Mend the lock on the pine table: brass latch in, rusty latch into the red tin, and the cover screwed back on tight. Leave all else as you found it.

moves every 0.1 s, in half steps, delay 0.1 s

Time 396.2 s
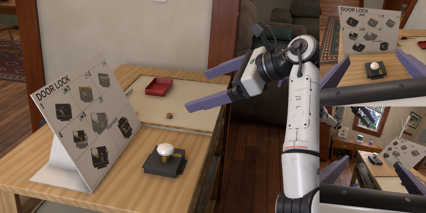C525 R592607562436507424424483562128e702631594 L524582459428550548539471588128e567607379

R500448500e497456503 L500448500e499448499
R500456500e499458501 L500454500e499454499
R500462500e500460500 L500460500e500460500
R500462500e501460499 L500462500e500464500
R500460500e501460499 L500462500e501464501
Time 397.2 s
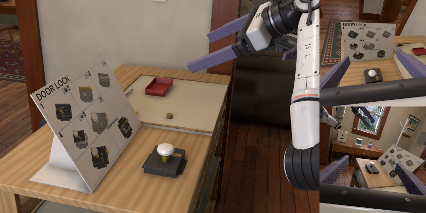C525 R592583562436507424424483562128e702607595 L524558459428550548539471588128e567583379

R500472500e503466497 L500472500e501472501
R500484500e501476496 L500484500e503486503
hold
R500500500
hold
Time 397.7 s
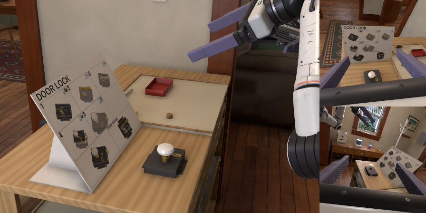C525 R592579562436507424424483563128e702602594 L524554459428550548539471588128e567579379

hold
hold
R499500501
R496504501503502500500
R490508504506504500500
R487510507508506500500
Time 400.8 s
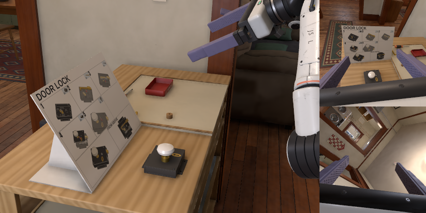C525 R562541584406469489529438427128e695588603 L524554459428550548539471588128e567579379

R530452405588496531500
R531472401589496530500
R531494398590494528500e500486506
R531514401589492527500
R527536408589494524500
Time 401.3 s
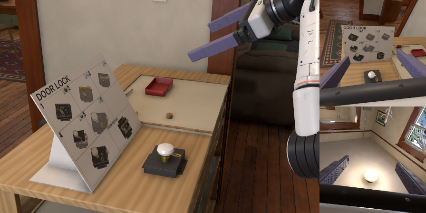C525 R571536557417467454540524411128e695584604 L524554459428550548539471588128e567579379

R526552418589494524500e500486506
R523566432588492520500e494490503
R517580449588494517500e499486504
R513588467586496516500e501484504
R511590486583496513500e501484504
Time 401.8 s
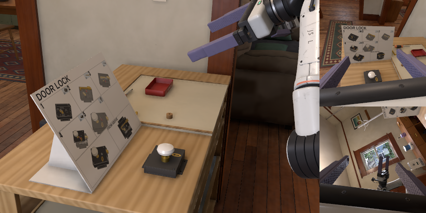C525 R576556540424501435531589465128e695580605 L524554459428550548539471588128e567579379

R506592506581498510500e501484504
R503588523579498509500e501484504
R500582537578500507500e500486503
R498572549574502506500e500486503
R497562562569504504500e500486503
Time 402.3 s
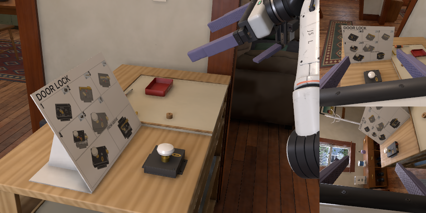C525 R577579547423539450522590537128e696577606 L524554459428550548539471588128e567579379

R496552569566504502500e501490504
R497540574564506502500e500488503
R498528578559508500500e500488503
R500520579555508502500
R500510576551508500500
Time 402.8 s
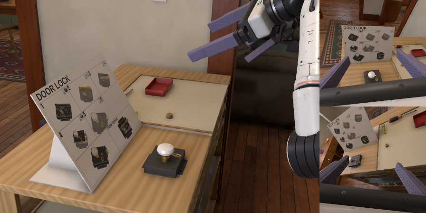C525 R576589568420558484524555580128e696573607 L524554459428550548539471588128e567579379

R501502572545508500500
R503496568542508500500
R504492564540510500500
R506490557534510500500
R504486550528508500500
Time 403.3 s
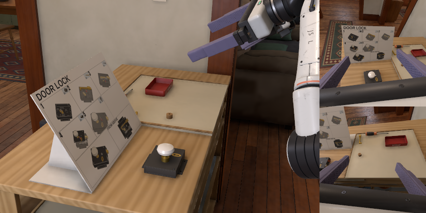C525 R577588587420558514531520593128e696571607 L524554459428550548539471588128e567579379

R504484544525508500500
R506486537521508501500
R506488528517506500500
R504492521513504499500
R503494514508502500500
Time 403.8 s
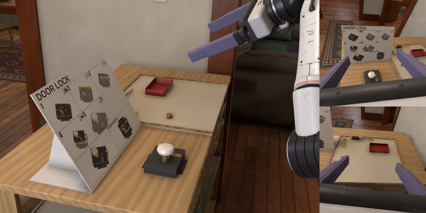C525 R578584596421554530536502593128e696569607 L524554459428550548539471588128e567579379

R501496507
hold
hold
B501500501
B509500505
B522500511
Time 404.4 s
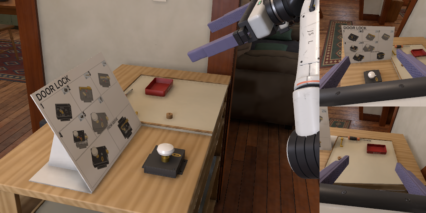C525 R578584597421553530536500593128e695569609 L524554459428550548539471588128e567579380

B536501518
B547501524
R496502501 L497502500 B555501528
B559501530
B558502530
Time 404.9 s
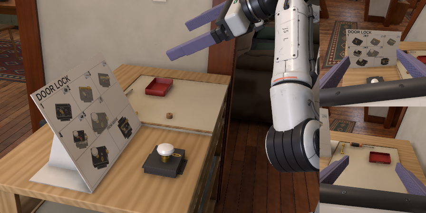C525 R549584603419553524528500596128e661569626 L507554461424550542531471591128e555579387

R499500499 B553502528
B545501524
B535501518
R504498501 L501498501 B521500511
B507500505
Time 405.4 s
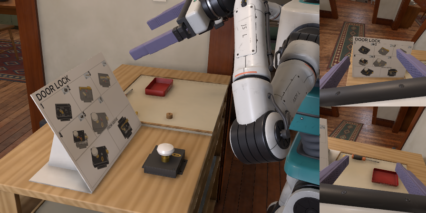C525 R516584607417553516519500598128e630569639 L488554462421550535523472593128e544579391

B500500508
L506498497 B499500518
R497502497 B500500531
L499502499 B500500542
B500500552
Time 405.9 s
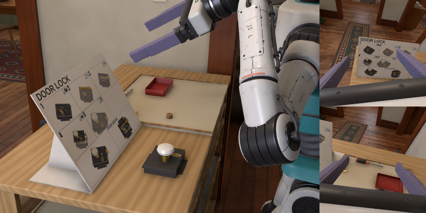C525 R509584599416553510512501599128e618570639 L491554452418550529516472595128e555579385

R501498499 B500500561
B501500567
R499500499 L499500499 B501500571
R499500499 B500500574
L501500499 B500500575
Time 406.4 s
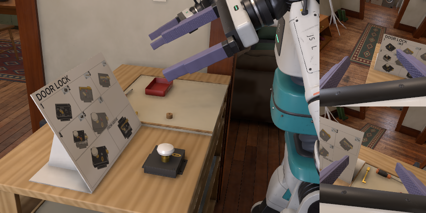C525 R488584568416553489487500599128e582570633 L508554421414550508492471595128e588579371

B500500573
B500500569
B500500563
B500500556
B500500547
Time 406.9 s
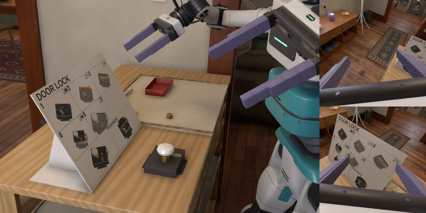C525 R476584530422553467461500592128e550570619 L534554394415550484467471590128e622580367

L499500501 B500500536
R500500503 B500500524
L499500501 B500500512
R501500504 L497500503
hold
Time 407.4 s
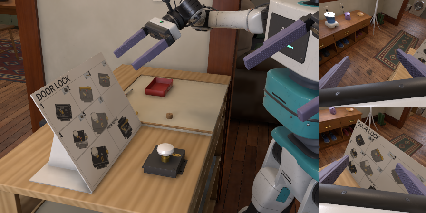C525 R474584516426553459452500588128e542569613 L545554386417550476458471586128e633579368

hold
hold
R501502501
R506508511503496497500
R510516524507492496460
R517532545510486493460
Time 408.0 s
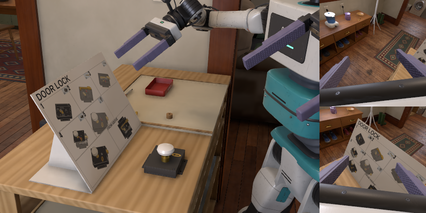C525 R475585518427555458450500587128e544569616 L545554386417550476458471586128e633579368

R524548567514478489460
R528558588520472486500
R528564599521470484460
R521568603523468483460
R511568605523468483500
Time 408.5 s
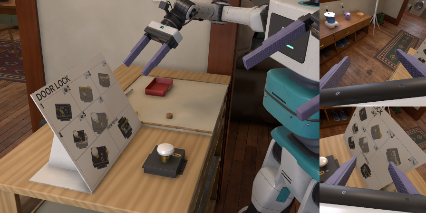C525 R481600540445569454431493572088e566563631 L545554386417550476458471586128e633579368

R501566606523470483500
R493564606523470486500
R484558603521472487500
R476556600520474486500
R467554600520474486500
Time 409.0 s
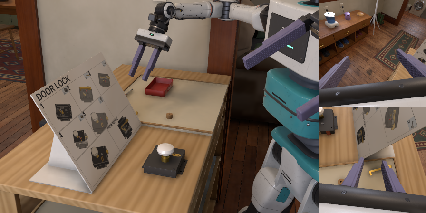C525 R479617569469585457413492548048e566564631 L545554386417550476458471586128e633579368

R462552600521474487500
R456550600520476489500e435520463
R452550599520478489500e428514453
R455544590518480490500
R460536576516482493500
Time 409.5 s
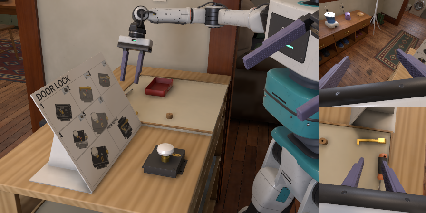C525 R468631597489593466403498526048e548569620 L545554386417550476458471586128e633579368

R470526555513488496500
R480516537511492497500
R489508520
hold
R499500501503500500500
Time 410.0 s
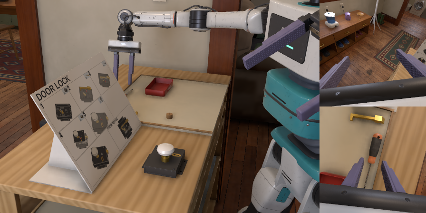C525 R462637608495596472401500517048e539569610 L545554386417550476458471586128e633579368

R499500501
hold
hold
R500506497500502500500
R500514494500506500500
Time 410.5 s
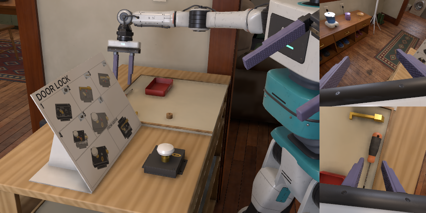C525 R462637608495596473401500517048e539570610 L545554386417550476458471586128e633579368

R501524490500510500500
R503532489500512500500
R503538492500510500500
R501540493499508501500
R500534494
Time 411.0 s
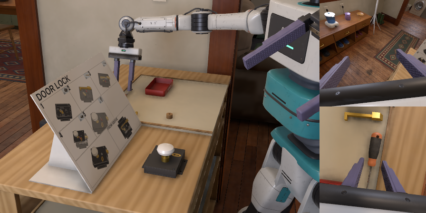C525 R463645605493596474403500525048e542574612 L545554386417550476458471586128e633579368

R500526497500502500500
R499518499
R500512500
R500506500
hold
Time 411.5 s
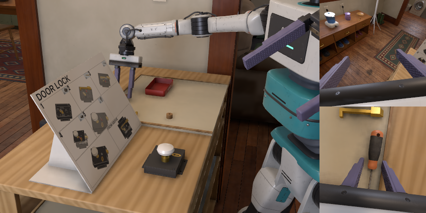C525 R463651605493596473404500527048e541575611 L545554386417550476458471586128e633579368

hold
R500500500500500500460
R500500500500500500460
R500500500500500500460
R500500500500500500460
R500498500500500500473
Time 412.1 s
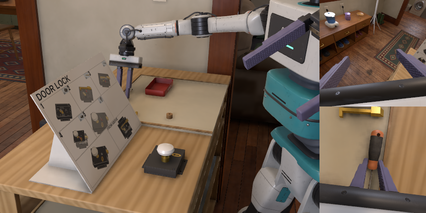C525 R463651605493596473404500527027e541575611 L545554386417550476458471586128e633579368

hold
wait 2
R500490500 L497514497504502499500
R500476500 L496534493508506494460
R503458497 L493564490516510490460
R510444493 L489588494525516486460
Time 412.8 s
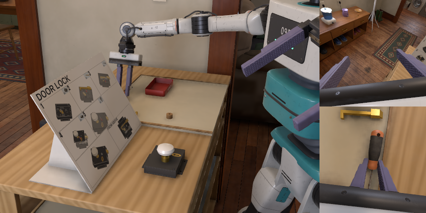C525 R463646605492596474404500527027e542573613 L544562385418554483461467586124e633587370

R525444480499498499500 L480604508533522482460
R545452466 L473610527540526477460
R567468448496496499500 L467604552544528473466
R582482429493494496500 L463592576548530472500
R586488417493494493500 L460576593551532472500
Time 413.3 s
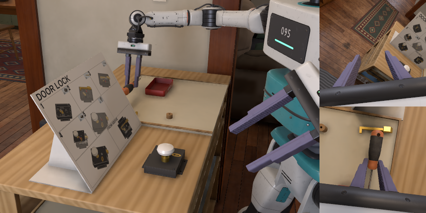C525 R477635593494596472403501524027e555569625 L536590396433569528472442576054e634597375

R585490407493492493500 L457562605548532472500
R577490404492492494500 L459546609545528475500
R567488403490492493500 L460534610544526476500e422506501
R558486397490490490500 L459526614544528476500e400538524
R553486388490488490500 L457522622544528476500
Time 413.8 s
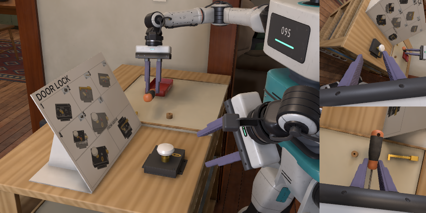C525 R497631567502594466402508517027e561567628 L524603426465559573472420552054e615596374

R547484383490488493500 L459516617542526477500
R541482383490490493500 L464512606537524480500
R533482380489488491500e448518462 L474508579527518484500
R527482377489488491500e441514455 L482504549517510492500
R521480374489488491500 L490502524508504497500
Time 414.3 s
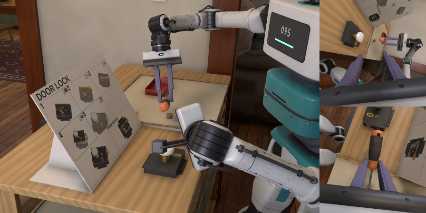C525 R508627534513590459401517505027e548571619 L515607450490538592466412532054e593607388

R517478373489486491500
R513478374489486491500 L500498500
R509480376487488493500
R507480377487488493500
R506480378490488493500
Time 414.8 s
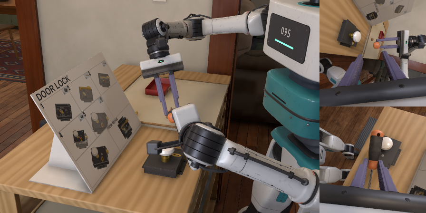C525 R512621499527584452404525490027e530577595 L515607452491537593466411532054e592607388

R503480387490490493500
R502482402490490496500
R502486428492492497500
R500492455494496497500
R499496479
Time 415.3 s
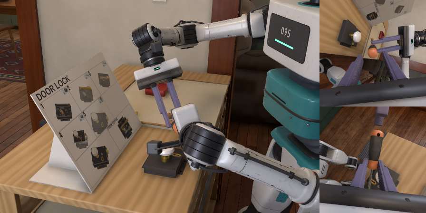C525 R513617475535579450406529480027e523578575 L515607451491537593466411532054e592607388

R499498493
hold
hold
L499504507501500499500
L499508516
L497514528
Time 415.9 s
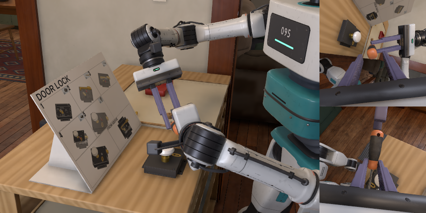C525 R513617474535579449406529480027e523578574 L515607453491536593466411531054e592608389

L494518540
L494520548
L496520552
L496518549
L497516542
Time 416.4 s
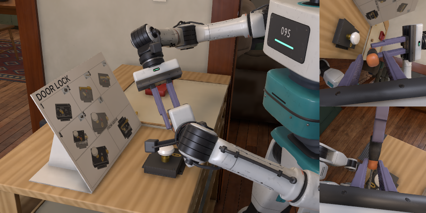C525 R513617474535579449406529480027e523578574 L513612465491536593466411531054e590612394

L497512531
L499508518
L500504508
L500502503
hold
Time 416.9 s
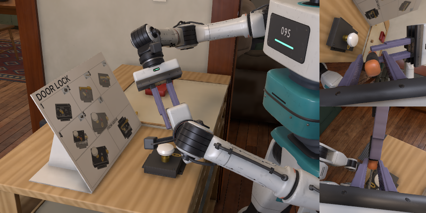C525 R513617474535579449406529480027e523578574 L513615471491536593466411531054e589614396

L500500500500500500460
L500500500500500500460
L500500500500500500460
hold
L500498500500500500460
hold
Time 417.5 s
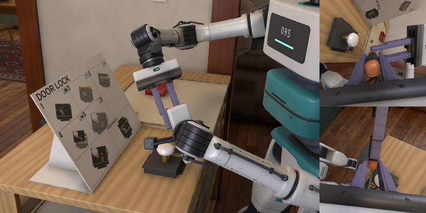C525 R513617474535579449406529480027e523578574 L513615471491536593466411531029e589614396

hold
L500500500
hold
hold
R500500500500500500524
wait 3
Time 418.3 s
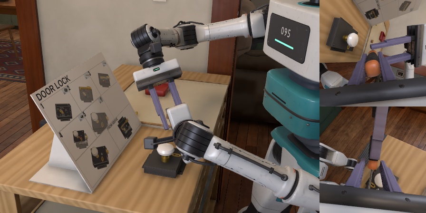C525 R513617474535579449406529480051e523578574 L513615471491536593466411531029e589614396

hold
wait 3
R497492506 L501496490
R493482513 L501490479
R487468521 L503482469494502503500
R480458528 L501474465487504507500
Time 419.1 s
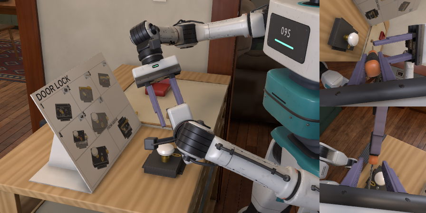C525 R511613477535578449406529480051e523576575 L513613467491538592467412533029e589612394

R477454531 L500464480470512515500
R482456527 L497456503452520523500
R486470520 L493454533435530528500
R493484513 L490458558424538531500
R497494506 L487468575419546530500
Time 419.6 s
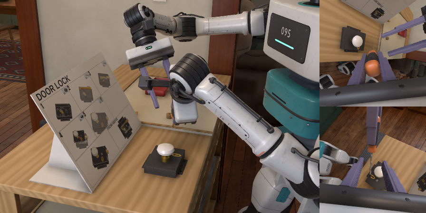C525 R507603483535578449406529480051e522571578 L512602471497577564497436577029e567592396

L486476582419550524500e380368611
R500502503 L486484579428548515500e409358616
R501504496496504501540 L487490581443544511500e442362612
R507514487492510506540e500508506 L493496578467532507500e472406590
R516526484487516507540e518524544 L498498572490522504500e484448566
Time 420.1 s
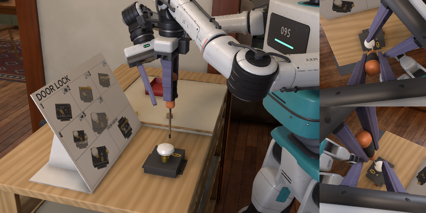C525 R505604489533578447406527480051e524572584 L508599485501600502537498593029e546558423

R524546487490520510540 L503496559496518501500e490466555
R527554499493524513540
R513560530496526516524
R510558541490524516500
R510554541489524514500
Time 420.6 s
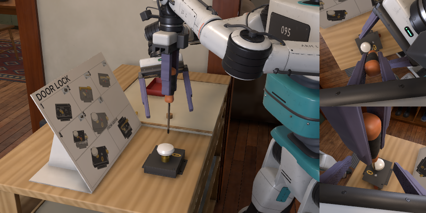C525 R509619494512572432401514498115e538581605 L508599492500600500544500590029e545553430

R510554541487524513500
R511554542484524513500 L501500501500500500500
R511554542484524513500
R510548538487522513500 L500500500
R507542533489518511500
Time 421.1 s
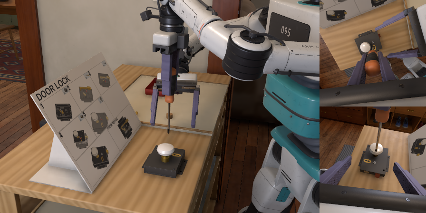C525 R512633505486562423402503520115e557582622 L508599492500600500544500590029e545553430

R506530523490512507500
R504518516494508503500
R501508507499504501500
hold
R500500500
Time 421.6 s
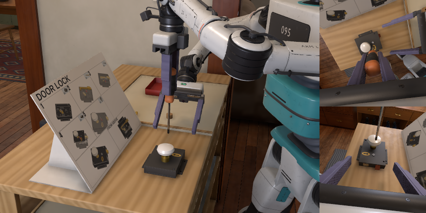C525 R513638508478557421404500526115e562581626 L508599492500600500544500590029e545553430

hold
hold
R499504496 L499502501
R497510492 L499506501e501492499
R494518486 L497514503e500490500
R492522480 L496518501e501494496
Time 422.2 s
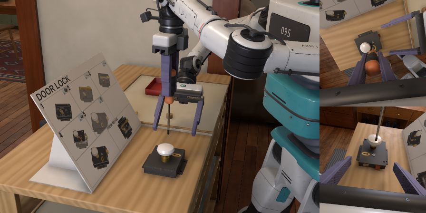C525 R512640507479557421404500526115e561583624 L508601492500600500544500590029e545552430

R490528473 L499524501
R490532470 L497528500500498500500
R490530470 L497532500
R492530475 L500532500
R493526479 L501528499
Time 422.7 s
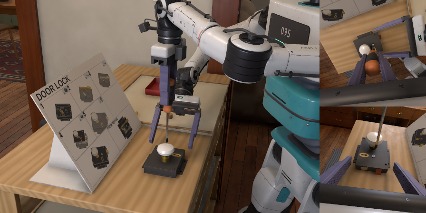C525 R510648499479557421404500526115e557592618 L507609492500600500543500590029e545556429

R494520483 L500524500
R497512489 L501516501
R499508493 L501510501
hold
hold
